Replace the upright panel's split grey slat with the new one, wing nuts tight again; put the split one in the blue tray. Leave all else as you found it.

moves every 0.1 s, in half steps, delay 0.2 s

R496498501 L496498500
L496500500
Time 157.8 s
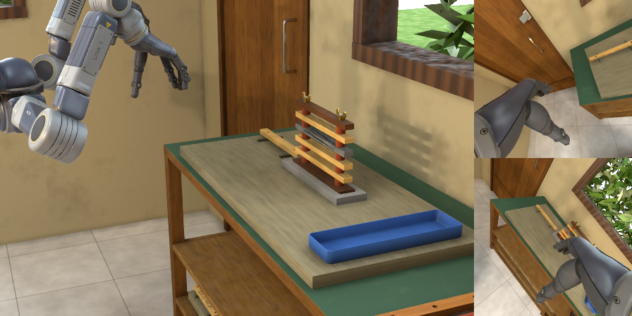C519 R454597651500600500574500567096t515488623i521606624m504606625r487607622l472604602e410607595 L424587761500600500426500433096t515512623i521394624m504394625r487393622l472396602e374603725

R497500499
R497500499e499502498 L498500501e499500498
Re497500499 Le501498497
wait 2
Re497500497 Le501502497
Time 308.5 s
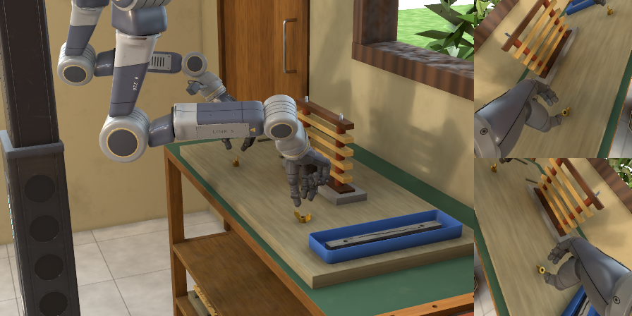C519 R534649611501600500556500583026t515526624i523568625m507567626r490540567l479539559e446604586 L498649705500600500403500525026t515474625i524433625m506433625r490460566l479461559e396593709

R500540500 L495538496
R501538498500502500500 L497538497
R499532497 L497532497
R498524499 L499524497
R498512499 L498512499
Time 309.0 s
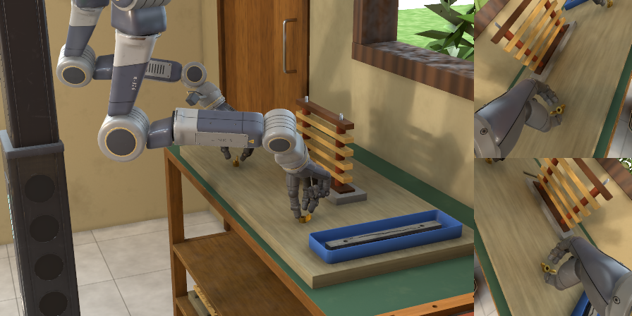C519 R534657611500600501559500581026t515526624i523568625m507567626r490540567l479539559e445604586 L497657704500600500403500524026t515474625i524433625m506433625r490460566l479461559e396594708

hold
Rt500505500i500495500m500494500 L498502499502500501500t500494500i500504500m500505500
hold
Rt500505500m500494500 Li500504500m500505500
Rt500506500i500495500m500494500 Lt500493499i500504500m500505500
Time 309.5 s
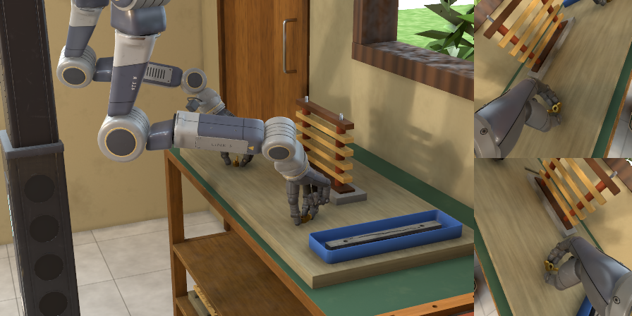C519 R534660611500600501559500581025t515527624i523567625m507566626r490540567l479539559e445604586 L497660704500600500403500524025t515473625i524433625m506434625r490460566l479461559e397594708

Rt500506500i500495500m500494500 Lt500493499i500504500m500505500
Rt500506499i500495500m500494499 Li500504500m500505500
Rt500507499i500495500m500494499 Lt500494500i500505500m500506500
Rt500503499i500495500m500499499 Lt500499500i500505500m500501500
Rt500507498i500498499m499497499r500500499 Lt500497499i500501500m500501499
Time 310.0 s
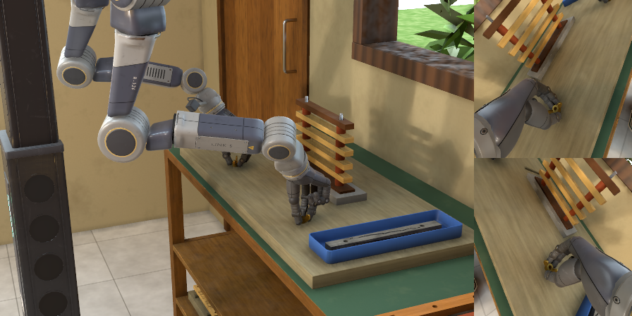C519 R534660611500600500559500581012t515531625i523559626m507557626r490540567l479539559e445604586 L497660704500600500403500524012t515468625i524440625m506442626r490460566l479461559e397595707

Rt501514496i499496498m499495497r500500497l500501498 Lt501490497i499502499m500503498r500500499
Rt502520493i498493496m499492496l501500497 Lt501483495i499505498m499507497r500500497l500500498
Rt502520494r500500497 Lt502480493i498507497m499508496l501500497
Ri498491497r500500497l501500498 Lt502482494i498508497m499508496r500500497
Rr500500497l500500498 Lt502482494i498509497m500509496r500500497l501499497
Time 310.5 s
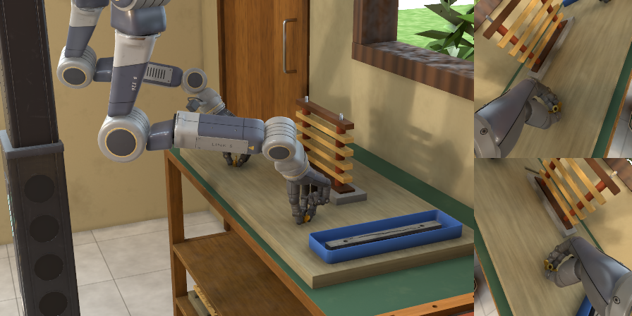C519 R534660611500600500559500581008t515533624i524558625m506555625r490540564l479539558e445604586 L497660704500600500403500524009t515467625i524441626m506443625r490460565l479461559e397595707

Rt501517494r500500497l500500498 Lr500500497
Ri498489496r500500497l500500498 Lt501483494m500508497r500500497l500500498
Lr500500497l500500498
R498490499r500501497l500501498 L498490499
R498468499 L498468499r500499497l500499498e495484524
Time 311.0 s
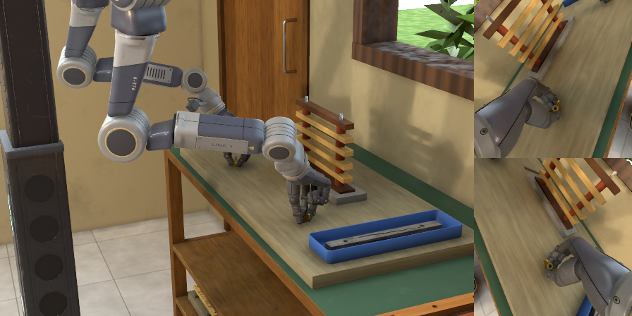C519 R534660611500600500559500581006t515535624i524559626m506553624r491540560l479539554e445604586 L497660704500600500403500524008t516465624i524442625m506444625r490460561l479461555e397595707

R500440500t501514495i498490496m500495498l500501498 L500438500e492476536
R499414502t501511497i499492497m500497499r499501499l500501499 L502412496
R506402511r499501499l500501499 L514400493
R517402527t501512496i498492497m500496498l500501499 L533402488t500483494i498510496r499499499l500499499
R530412543t502515495i498491497m500495498r500501499l500501499 L554412484e565508516
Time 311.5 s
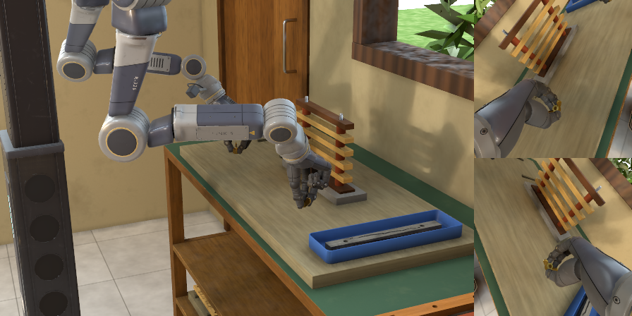C519 R534648611500600500559500581007t515534624i524558625m506554625r491541557l479540552e445604586 L498648704500600500403500524008t516465624i524441626m506444625r490459557l479460552e396591713

R539426557500498500500t502513496i498492497m500496498 L571426480e585504524
R543436568t501512496r500502499 L581436477r500499499l500499499e597488538
R544438570502498501500t502513496i498491497 L585438477e601472544
R544436572502498501500t502515495i498490496m500495497 L584436474e603462538
R546436573502498501500t502517494i498489496m500494497 L582436475e604456532
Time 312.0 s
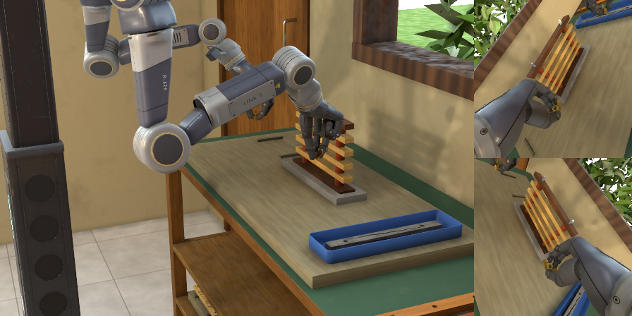C519 R543626624500600499558500581007t515534624i524558625m506554625r490542556l478542551e469604566 L513626700499600500403499524007t516465624i524442625m506444625r490458556l478459551e414590720

R544436572 L582438475
R543438568503498499500 L579440476501502498500
R534456555 L562456480
R519484532 L538484487
R507502514t502514495i497490496m499496498 L516504492
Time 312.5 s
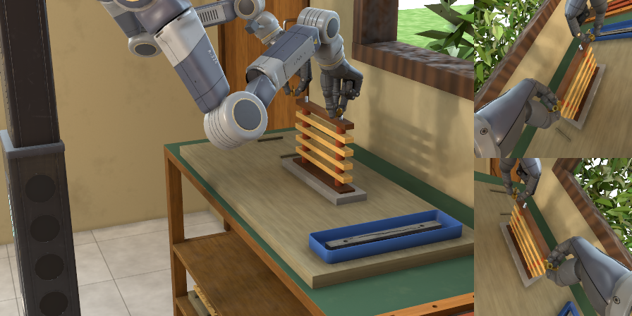C519 R556609644500600500556500583006t515535624i524558625m507554625r490543556l478542551e501591566 L537609694499600500403499524007t516465624i524442625m506444625r490458556l478458550e442578728

R501506507t502511497i498491497m499497499 L506506496
hold
R500502500 L500500500
Lt499483494r500499500
L501500498
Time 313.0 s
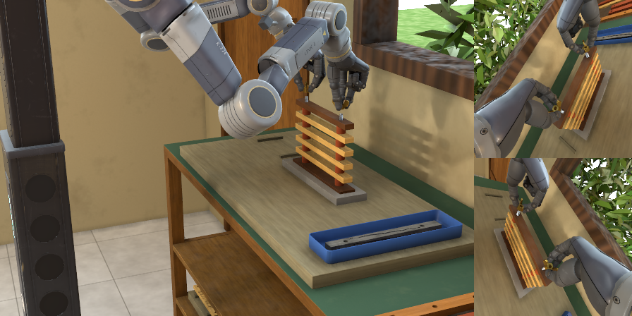C519 R559608650500600501556500583007t515534624i524558625m506554625r490543556l478542551e505589569 L543608692500600501403499525007t516465624i524442625m506444625r490458556l478458550e448576727

R498498499
hold
hold
hold
R498504499501500498500 L496504500502500496500
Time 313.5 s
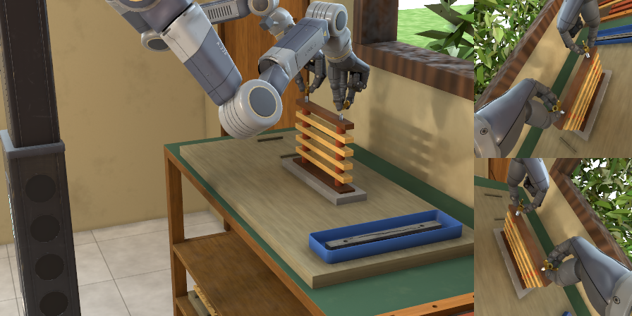C519 R559608650500600501556500583007t515534624i524558625m506554625r490543556l478542551e506589569 L543608692500600501403500525007t515465624i524442625m506444626r490457556l478458550e448576727

R500508500 L494508500503500493500
R500510500501500498500 L494510500502500494500
R498512499e498500495 L496512498
R498514499 L498514499
R499512497 L498512499
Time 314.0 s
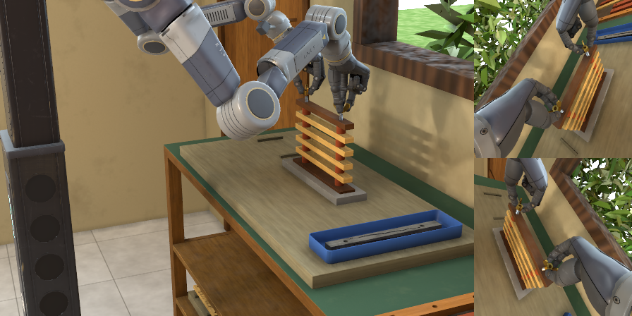C519 R560610650501600501556499583007t515534624i524558625m506554625r490543556l478542551e505589569 L543610692503600502403503525007t515465624i524442625m506444626r490457556l478458550e446578726

R498506499 L498506499
L498502499
hold
hold
R498502499 L496502498
R498504499501500498500t502509497i498493497m500498499 L496504498501500498500t500487496i499507498m500506497
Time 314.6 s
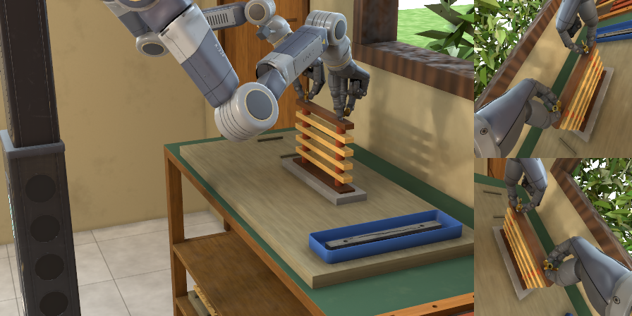C519 R560612650501600501556498583007t515534624i524558625m506554625r490543556l478542551e504590568 L543612692503600502403502525007t515465624i524442625m506444626r490457556l478458550e445579725

R496504498t501503499i499498499m500499500 Lt500496499i500502499m500502499
Rt500499500i500501500m500501500 L499500497t500501500i500499500m500499500
Rt500498500i500502500m500503500 Lt500502500i500498500m500498500
Rt500497500i500503500m500504500 Lt500503500i500497500m500496500
Rt500496500i500504500m500505500 Lt500503500i500496500m500495500
